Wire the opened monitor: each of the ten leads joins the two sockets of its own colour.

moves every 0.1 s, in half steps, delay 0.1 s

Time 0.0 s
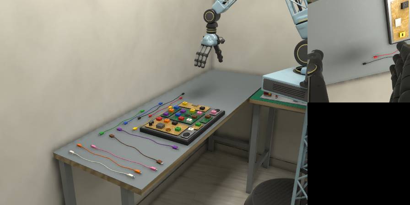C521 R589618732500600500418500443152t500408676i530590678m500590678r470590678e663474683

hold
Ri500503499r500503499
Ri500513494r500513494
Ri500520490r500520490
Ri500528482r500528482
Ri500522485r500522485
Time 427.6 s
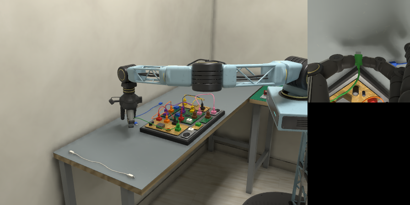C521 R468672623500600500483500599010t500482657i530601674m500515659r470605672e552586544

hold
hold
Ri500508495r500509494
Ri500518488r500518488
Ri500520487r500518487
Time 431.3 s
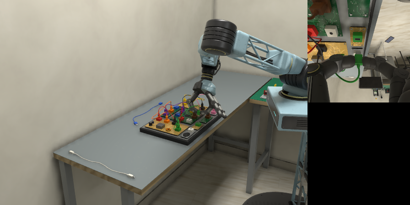C521 R557661622475588460581497442010t500482657i530627655m500515659r470626656e561551545

R500512500e496510499
hold
hold
R499504503
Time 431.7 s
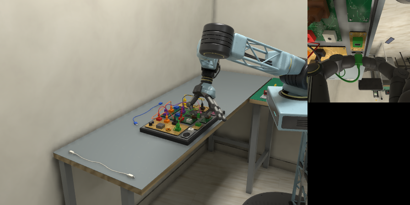C521 R557663622475588460581497442010t500482657i530627655m500515659r470626656e560553545

R497510503
R495518504
R496520506497502499500
R496520506
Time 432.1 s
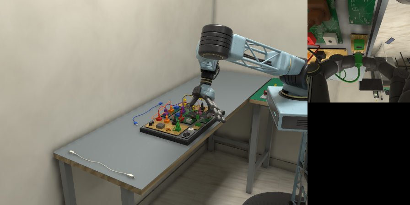C521 R556665622475588460581497442010t500482657i530627655m500515659r470626656e559554546

R497516503
R498510501e495514498
R500506500
hold
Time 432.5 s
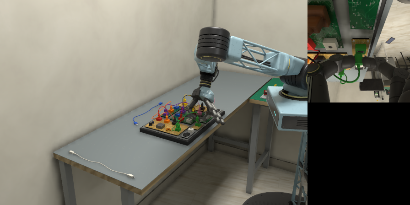C521 R556668623475588459581496441010t500482657i530627655m500515659r470626656e557557548

hold
R502500499
R502498499
R503498497
R507498496
R505502496
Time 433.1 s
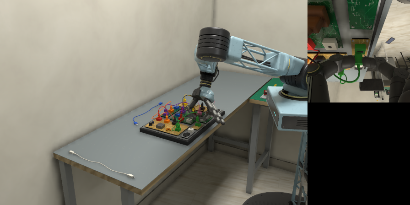C521 R556668622475588459581496441010t500482657i530627655m500515659r470626656e558556547

R502506499
R500512500
R499518498
R499522496
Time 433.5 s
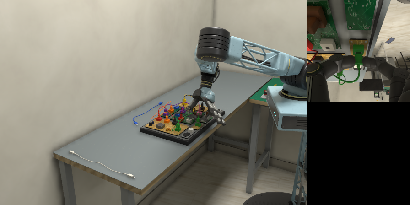C521 R557669622475588459581496441010t500482657i530627655m500515659r470626656e557557548

R497522497e494520494
Re495518498
hold
hold
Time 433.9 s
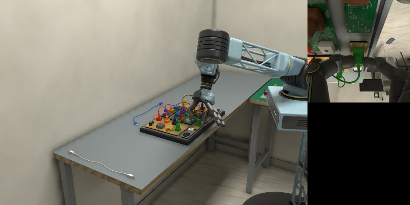C521 R557671622475588459581496442010t500482657i530627655m500516658r470626656e557558548

hold
R499510496t500511494m500481490
R499504496t500501500m500499500
Rt500499500
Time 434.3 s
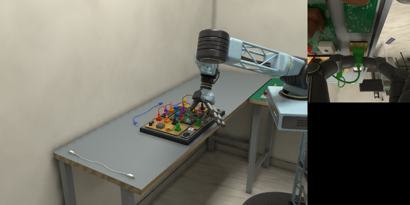C521 R557670622475588460581496441011t500481657i530627655m500515659r470626656e557558547

Rm500500501
R499500498t500499500m500499500
R501494502t500499500m500501500
R504486507502500499500t500495500m500504500
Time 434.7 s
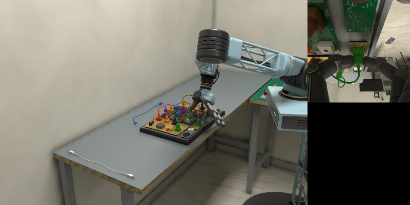C521 R557670622475588459581496441014t500479657i530627655m500517660r470626656e557558547

R508476512504500499500t500490500i500499501m500510500r500499501
R514460516509500495500m500512500e515484476
R515446518515500488500t500495500m500507500e527484455
R514442516522500484500i500499501m500502500e537488436
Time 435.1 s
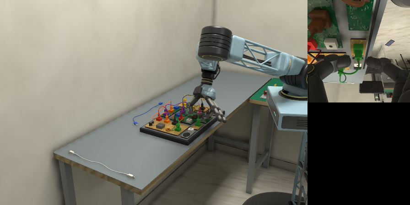C521 R559662625479591465581496441033t500471657i530626656m500528660r470625656e560554543

R512444515525502485500t500500501i500499501e540494431
R508456512519502489500e531502443
R504470507514500491500
R501488504
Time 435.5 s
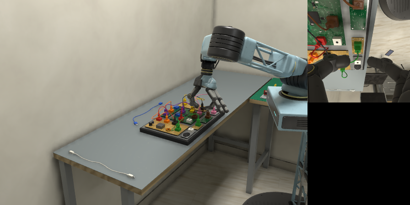C521 R561653628486597479580498440033t500471658i530625657m500527660r470625656e567554532

R501496502
hold
hold
R501486497t500502500m500499501
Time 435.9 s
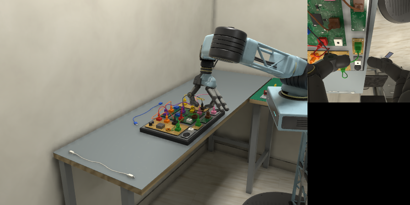C521 R561652628487597479580498440033t500471658i530625657m500527660r470625656e567554531

R499468498t500505500m500496501
R499442498500496500500m500495500e518472492
R494424494500490500500t500505498i500498502m500491496r500497503e526466485
R483422481502474499500t500499500i500499500m500499500r500500501e536462477
